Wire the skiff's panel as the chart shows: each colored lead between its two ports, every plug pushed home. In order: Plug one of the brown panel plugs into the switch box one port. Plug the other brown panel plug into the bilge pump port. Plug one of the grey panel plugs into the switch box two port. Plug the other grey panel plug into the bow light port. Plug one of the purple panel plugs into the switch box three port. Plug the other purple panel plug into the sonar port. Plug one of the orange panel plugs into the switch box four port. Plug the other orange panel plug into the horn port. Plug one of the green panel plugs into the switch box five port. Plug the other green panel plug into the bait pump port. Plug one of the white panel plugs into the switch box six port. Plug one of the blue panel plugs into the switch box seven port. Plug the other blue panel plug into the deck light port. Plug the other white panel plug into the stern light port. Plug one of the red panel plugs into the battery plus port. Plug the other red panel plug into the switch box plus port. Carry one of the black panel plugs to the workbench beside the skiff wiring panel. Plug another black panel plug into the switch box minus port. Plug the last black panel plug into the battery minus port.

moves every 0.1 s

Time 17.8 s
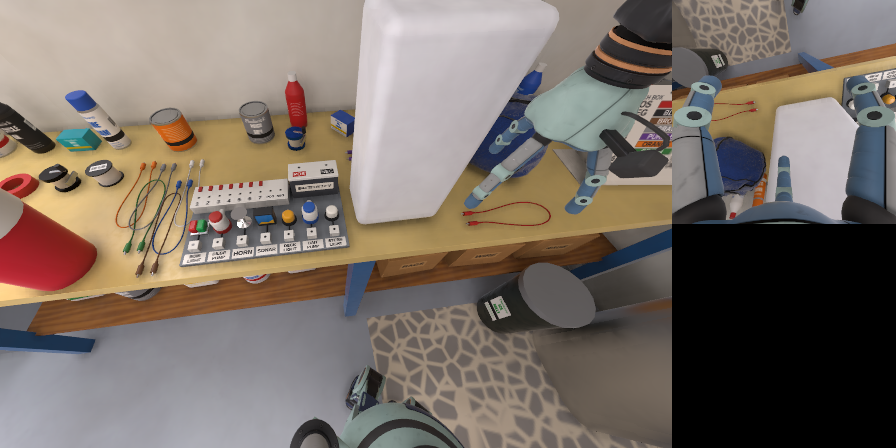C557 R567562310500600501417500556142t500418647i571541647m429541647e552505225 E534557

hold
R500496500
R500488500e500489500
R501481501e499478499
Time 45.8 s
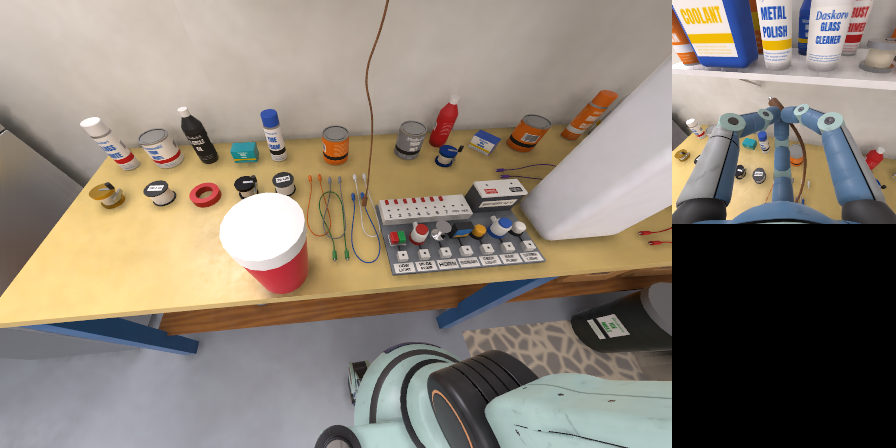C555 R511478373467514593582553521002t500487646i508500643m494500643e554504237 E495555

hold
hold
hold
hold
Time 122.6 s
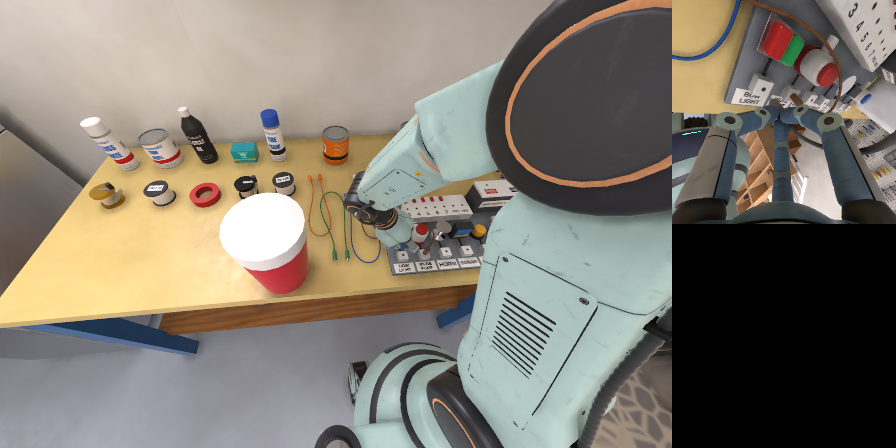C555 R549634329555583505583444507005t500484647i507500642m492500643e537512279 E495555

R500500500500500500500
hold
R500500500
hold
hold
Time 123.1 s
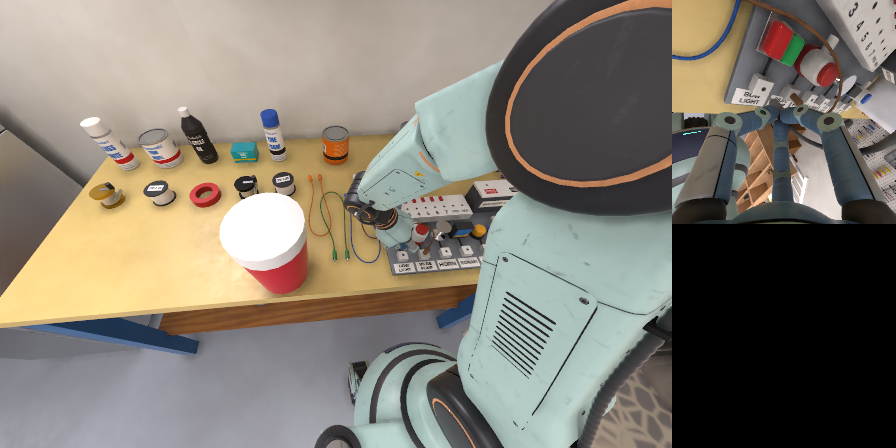C555 R549634329556583505583444507005t500484647i507500642m492500643e537512279 E495555

R499504500
R498509501
R497511501
R498511501
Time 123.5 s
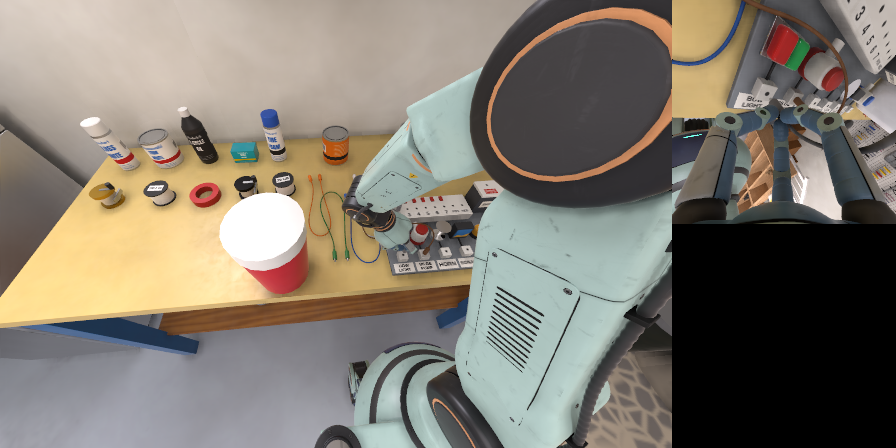C555 R548637329556583505583444507005t500484647i507500642m492500643e535513281 E495555

R499508500
R501504499
R502502498
R503502498
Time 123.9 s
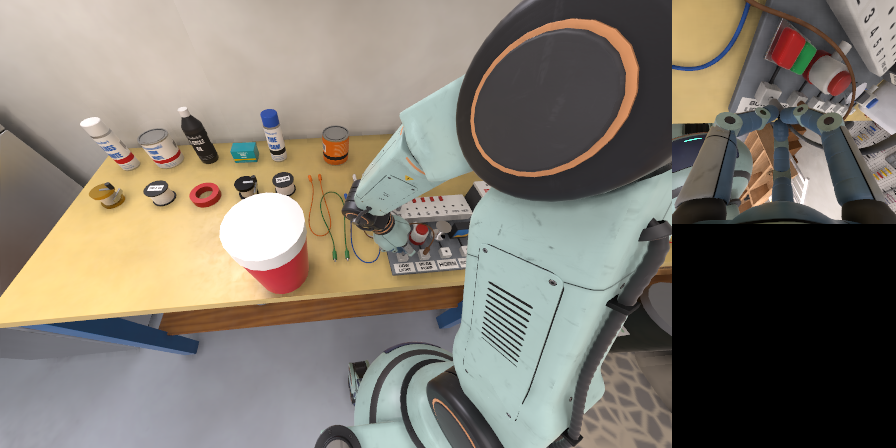C555 R548639329556583505583444507005t500484647i507500642m492500643e535514283 E495555

R502503499
R501504499499500500500
R500505500
R500505500
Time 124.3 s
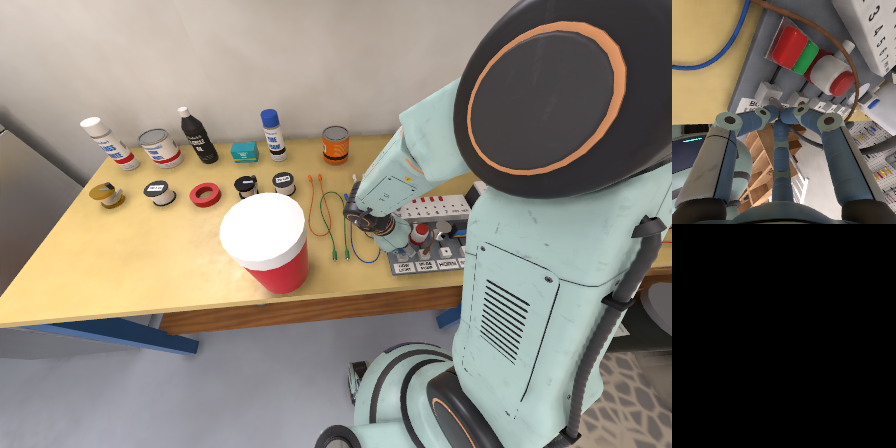C555 R549640329556583505583444507005t500484647i507500642m492500643e534515284 E495555

hold
R500504499500500500500
hold
R500503500
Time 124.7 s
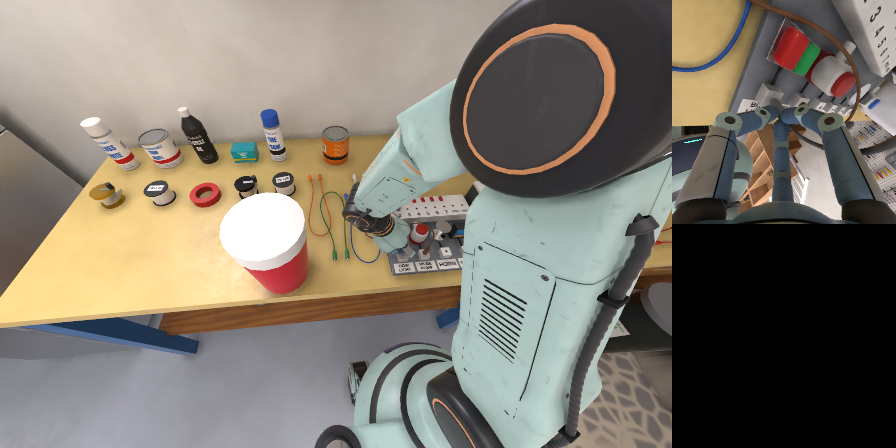C555 R548641329556583505582444507005t500484647i508500642m492501643e534515284 E495555

hold
R501503500
hold
R500505500
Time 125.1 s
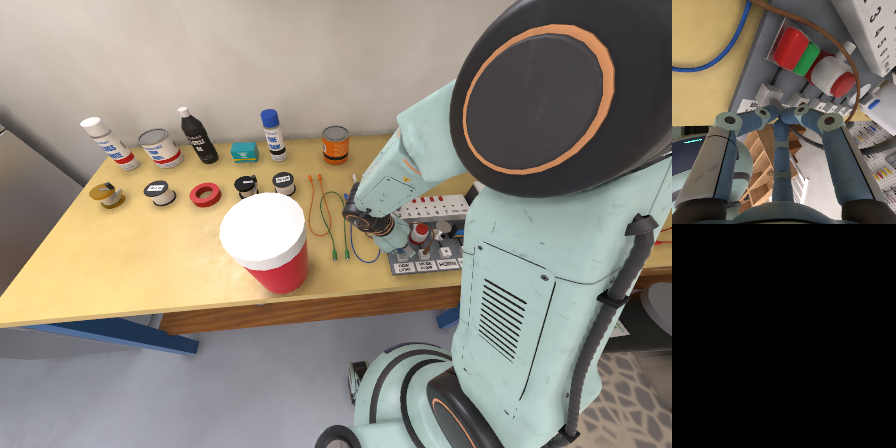C555 R548641329556583505582444507005t500484647i508500642m492501643e534515285 E495555

R500507500
R499509499
R499510499
R500507500
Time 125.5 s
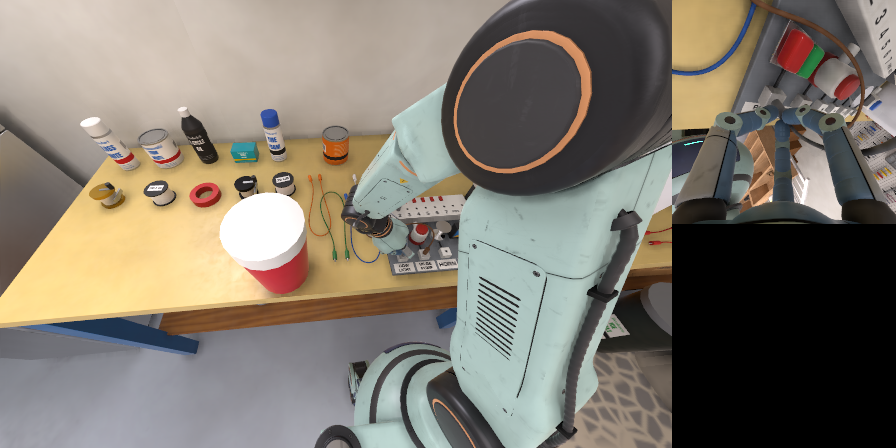C555 R548642329556583505582444507005t500484647i508502643m492503643e533516286 E495555

hold
hold
Rt500494500i513510504m487509504
R501505500i516511505m484511505
Ri518512505m482512505
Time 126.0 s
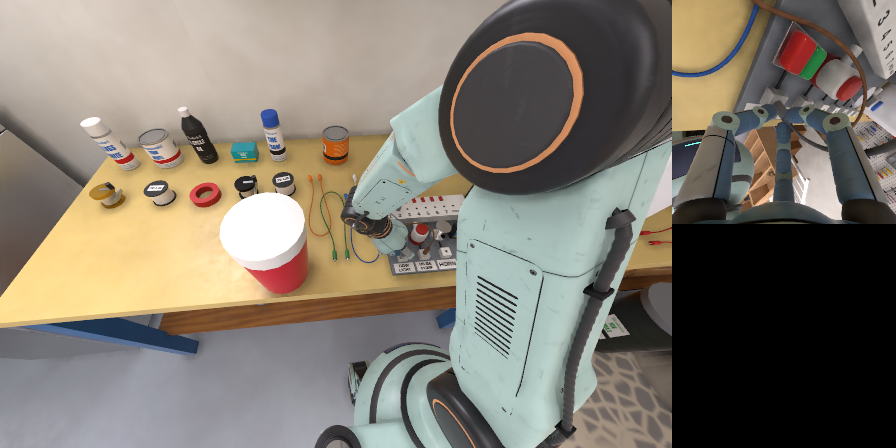C555 R548643329556583505582444507019t500480647i514508645m486508645e533516286 E495555

R501500500i509506502m492506502
R500498500i500499500m500500499
R499496500i496497499m504497499
R497493500i495497499
